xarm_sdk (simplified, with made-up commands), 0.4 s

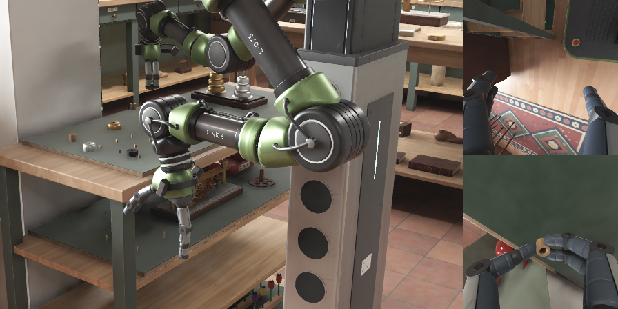R 715 -411 87, -3 3 -100, -71 70 4, 9, tips 0 -13 129, 12 13 131, -12 13 131. L 176 216 -8, 39 -2 -92, -92 5 -39, 126, tips 0 75 145, 12 -74 147, -12 -74 147. Base. Camera -634 1198 565, 52 -80 -31, -83 -55 3
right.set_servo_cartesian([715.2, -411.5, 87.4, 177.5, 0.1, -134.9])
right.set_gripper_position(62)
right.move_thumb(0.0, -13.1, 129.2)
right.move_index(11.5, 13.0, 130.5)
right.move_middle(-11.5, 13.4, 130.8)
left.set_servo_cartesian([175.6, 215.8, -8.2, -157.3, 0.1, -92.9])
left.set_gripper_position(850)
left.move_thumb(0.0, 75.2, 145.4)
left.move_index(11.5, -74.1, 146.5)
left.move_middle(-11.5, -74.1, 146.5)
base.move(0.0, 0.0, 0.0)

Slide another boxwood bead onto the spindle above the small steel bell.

right.set_servo_cartesian([646.9, -523.3, 131.6, 175.6, 0.1, -142.0])
right.set_gripper_position(0)
right.move_thumb(0.0, -10.9, 127.6)
right.move_index(11.5, 10.5, 129.5)
right.move_middle(-11.5, 10.4, 128.9)
left.set_servo_cartesian([175.6, 215.6, -8.2, -157.3, 0.1, -92.9])
